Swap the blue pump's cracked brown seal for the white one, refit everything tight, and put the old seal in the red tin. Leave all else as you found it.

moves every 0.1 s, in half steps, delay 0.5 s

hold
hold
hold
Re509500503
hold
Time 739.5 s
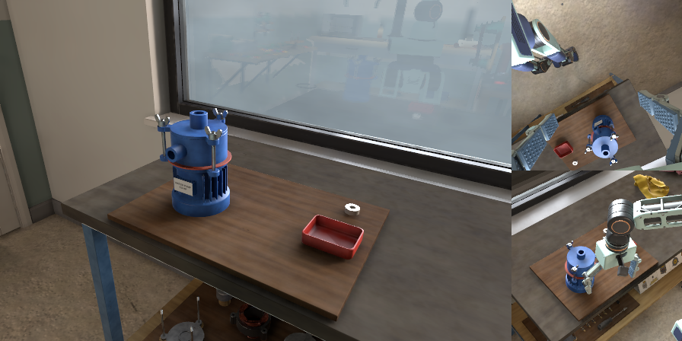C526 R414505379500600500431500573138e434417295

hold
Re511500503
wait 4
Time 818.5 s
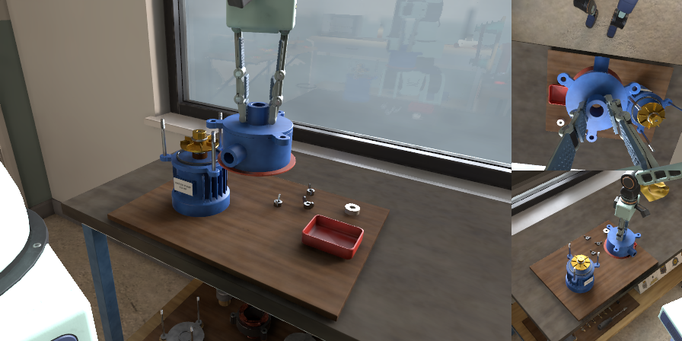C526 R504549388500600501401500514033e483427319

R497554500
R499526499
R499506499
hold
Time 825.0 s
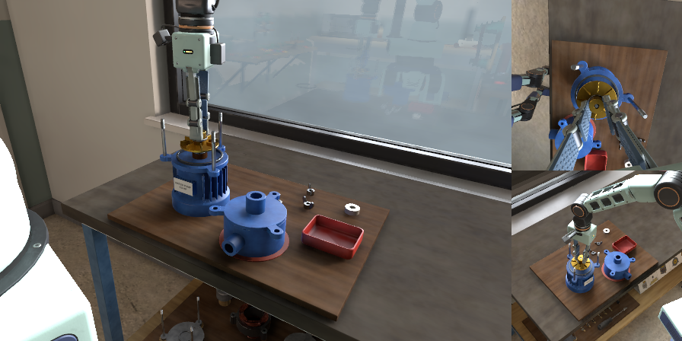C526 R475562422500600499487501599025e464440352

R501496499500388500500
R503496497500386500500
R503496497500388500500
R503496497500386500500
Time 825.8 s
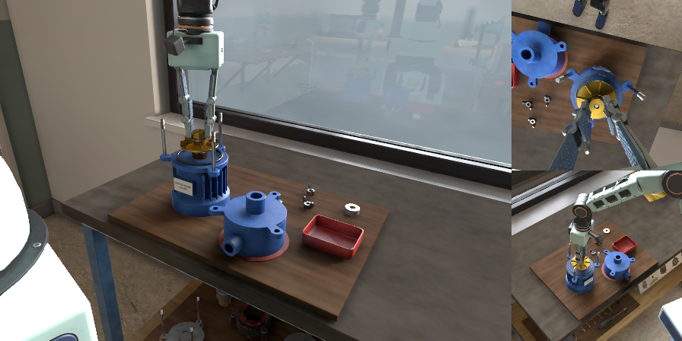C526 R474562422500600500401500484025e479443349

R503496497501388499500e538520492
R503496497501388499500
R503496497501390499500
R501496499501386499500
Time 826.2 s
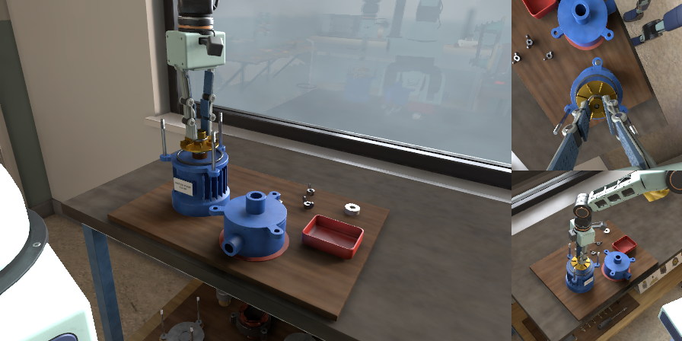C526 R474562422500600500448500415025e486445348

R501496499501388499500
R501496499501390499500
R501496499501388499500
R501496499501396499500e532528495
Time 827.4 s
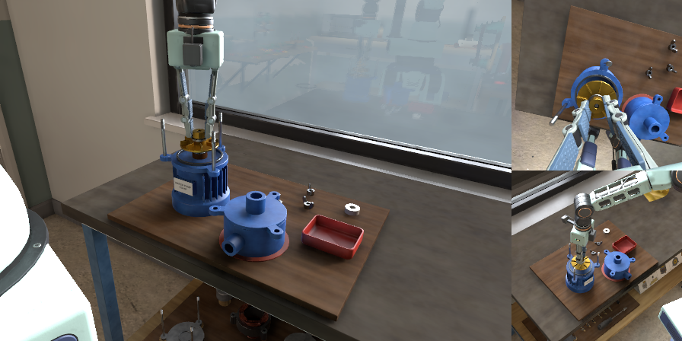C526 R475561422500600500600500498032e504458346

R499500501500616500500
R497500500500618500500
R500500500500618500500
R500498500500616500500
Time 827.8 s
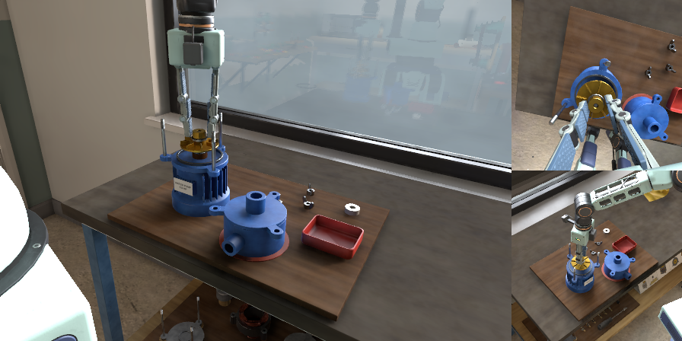C526 R475561422500600500600500490036e502457346

R500498500501618501500
R500500500501620501500e470480502
R500500500500620500500
R500500500499616501500
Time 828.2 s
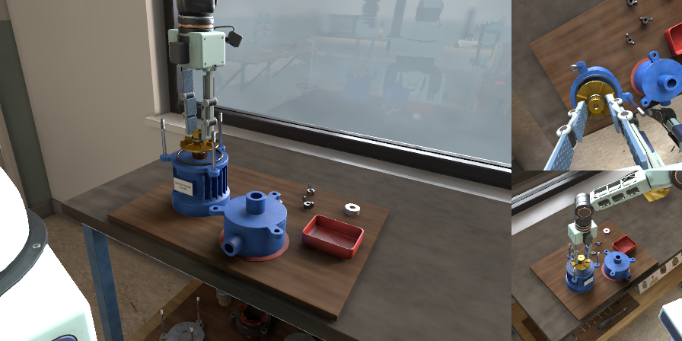C526 R475562422500600500549500413038e495450347

R500498500499616501500
R500500500500616500500
R501500501500618500500
R500500500500618500500
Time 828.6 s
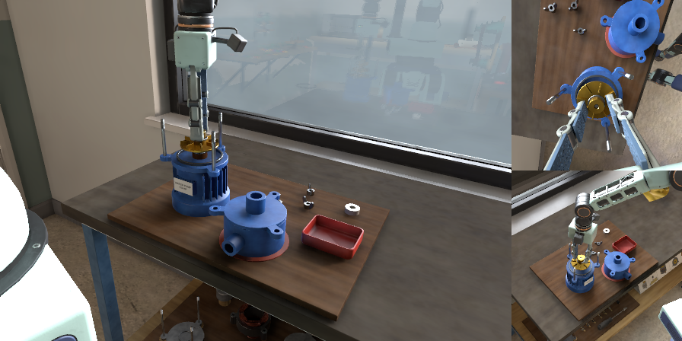C526 R475561422500600500471500404038e487446348

R500500500500618500500
R499500499500616500500
R500500500500618500500
R500500500501620501500
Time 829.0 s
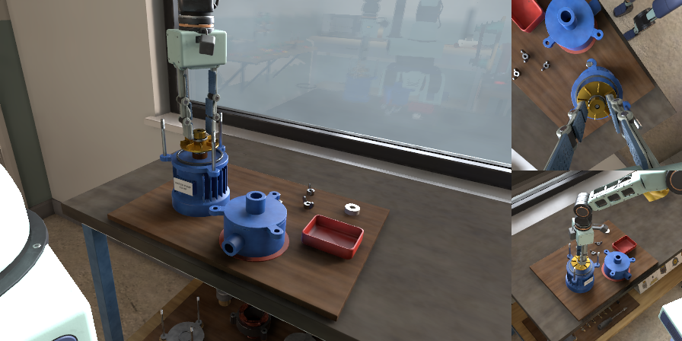C526 R475561422500600500408500461038e479442349

R500500500501618501500
R500500500499618501500e473498505
R500500500499616501500
R500500500500618500500
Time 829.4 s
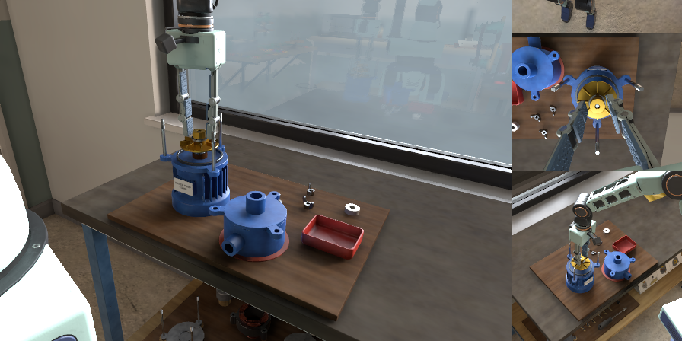C526 R475561422500600500412500548038e470440350

R500498500500618500500
R500500500500618500500
R501500501500618500500
R500500500500618500500
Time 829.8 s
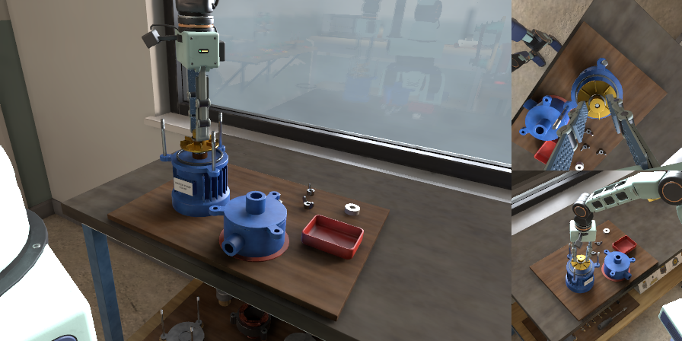C526 R475561422500600500483500599038e464440352

R500500500500618500500
R500500500500610500477
R500500500500566500500
R500500500500522500500
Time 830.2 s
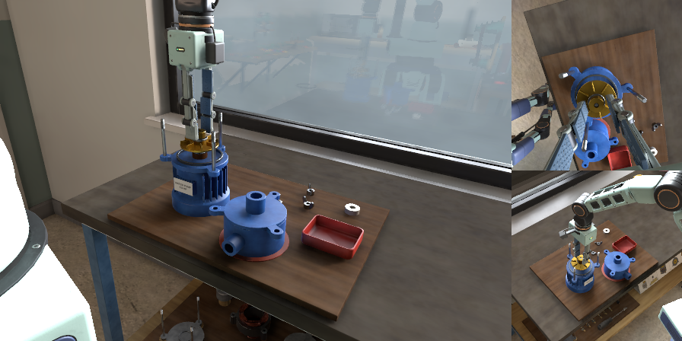C526 R475561422500600500567500575038e456440353

hold
R503500500500500500500
hold
hold
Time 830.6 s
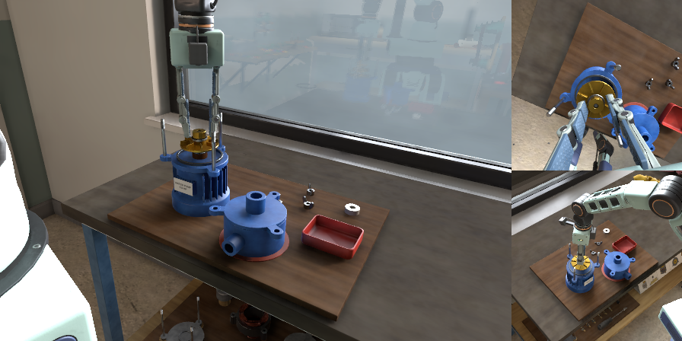C526 R475561422500600500600500502036e449440354

hold
hold
R503500500500450500500
R503500500500400500500
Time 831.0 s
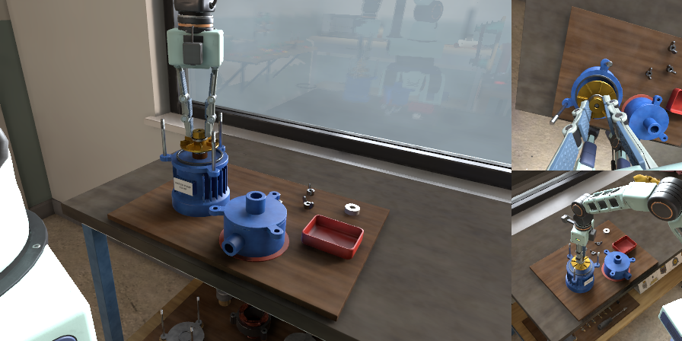C526 R475561422500600500600500497025e449440355

R503500500500384500500
R501500499501380499500
R501500499501382499500e539496491
R501500499501378499500
R501500499501382499500
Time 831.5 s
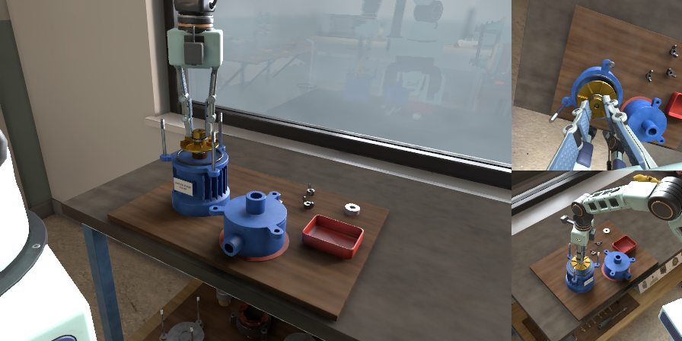C526 R475561422500600500597500523025e452440354

R501500499501380499500
R501500499501382499500
R501500499501382499500
R501502499501380499500
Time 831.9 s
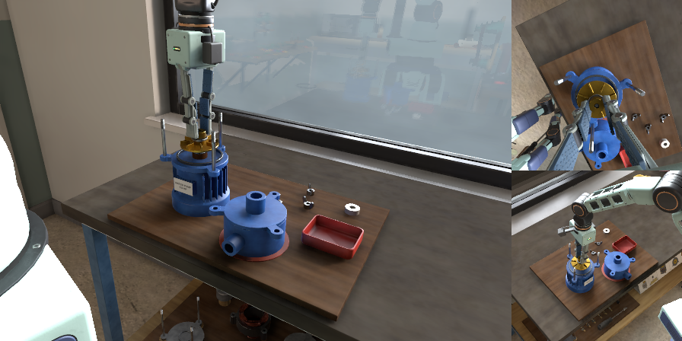C526 R475561422500600500543500590025e460439352

R501502499500382500500
R501502499500382500500
R501502499500384500500
R501502499501380499500e542512494
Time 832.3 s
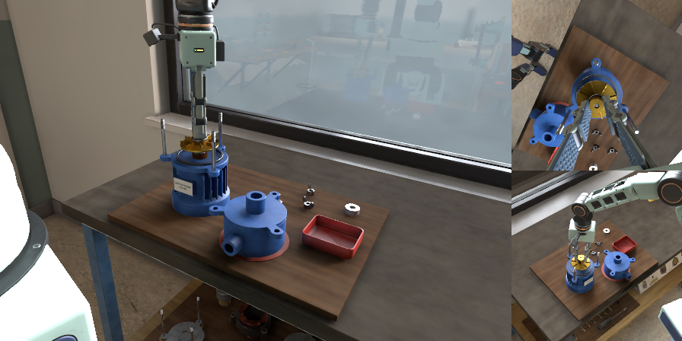C526 R474561422500600500456500590025e467440351

R501502499501382499500
R501502499500384497500
R501502499500382497500
R501502499500380497500
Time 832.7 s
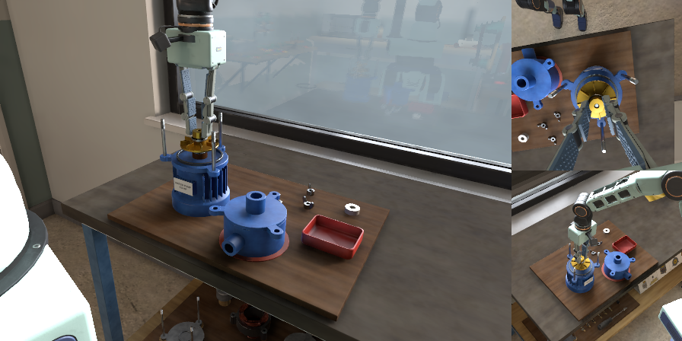C526 R474561422500600500402500522025e475441349

R501502499501384499500
R501500499501384499500
R501500499501380499500
R501500499501382499500e541524495
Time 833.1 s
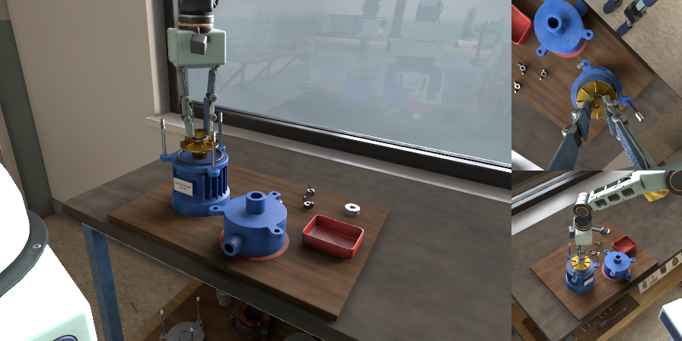C526 R474561422500600500422500437025e484444348

R501500499501380499500
R501500499500380500500
R501500499500382500500
R501500499501384499500
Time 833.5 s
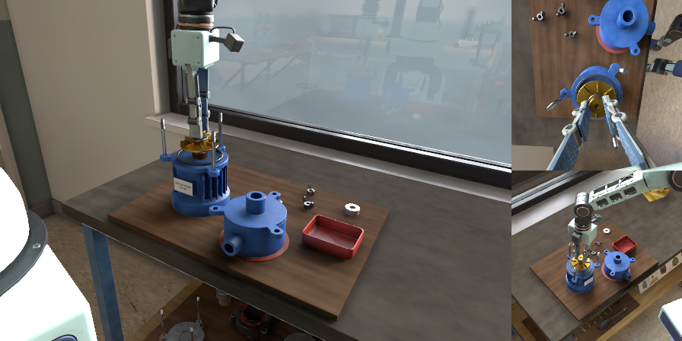C526 R474561422500600500500500400025e491448347

R501500499501388499500
R501500499500432500500
R501500499500478500510
R501500499500498500508
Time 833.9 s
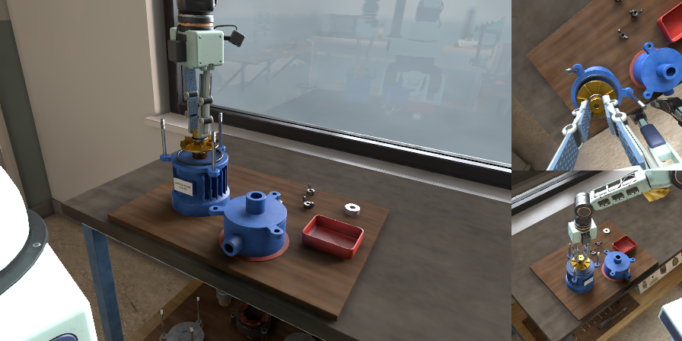C526 R474561422500600500584500446025e499454346

hold
hold
R499502501500508500505
R500502500500550500500e490492502
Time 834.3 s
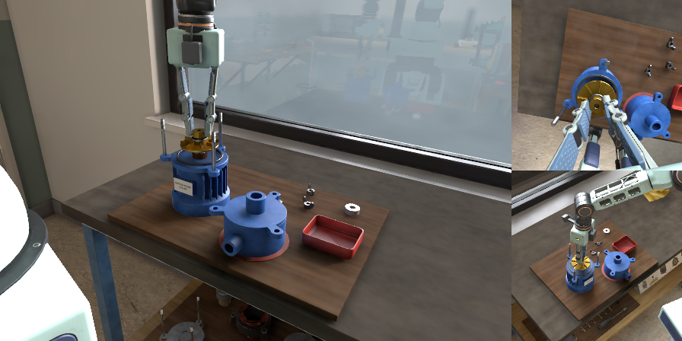C526 R474561422500600500600500497025e503457346

R500500500500594500500
R499500499500616500500
R497498500500618500500
R500498500499618501500
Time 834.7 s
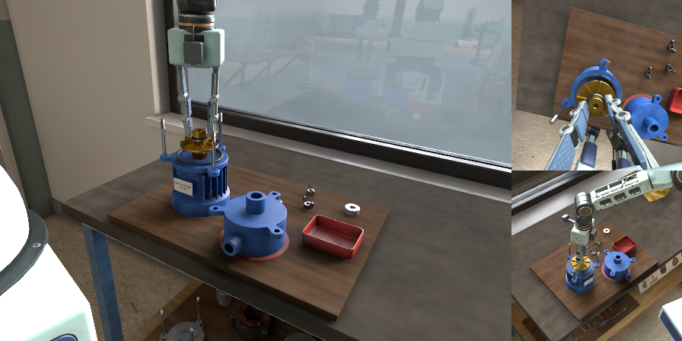C526 R475561422500600500600500495034e503457346

R501500501499620501500
R500500500500620500500e469480503
R499500501500620500500
R500500500500616500500
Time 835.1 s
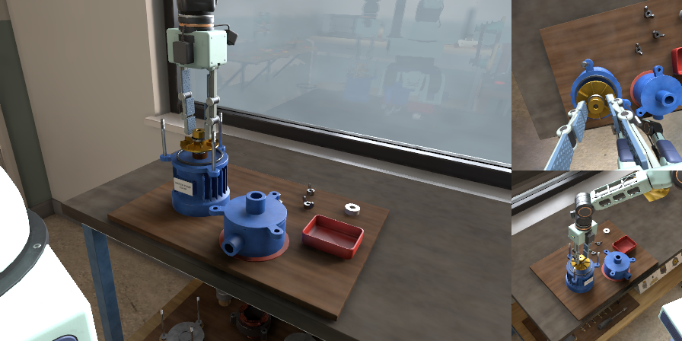C526 R475561422500600500574500433038e496452346

R500500500500618500500
R500500500501618501500
R500500500500616500500
R500500500500618500500
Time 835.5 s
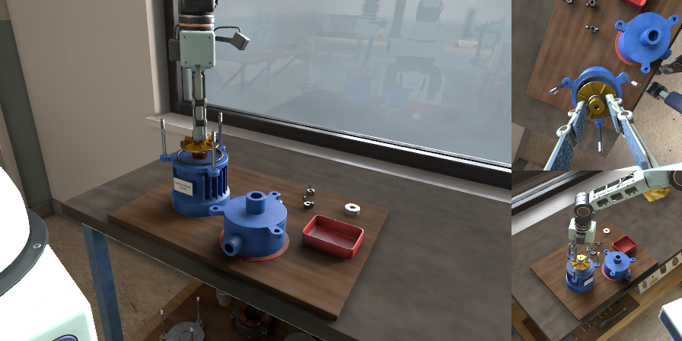C526 R475561422500600500493500400038e489447347

R500500500500618500500
R501498499500616500500
R500500500500618503500
R499500501501620501500
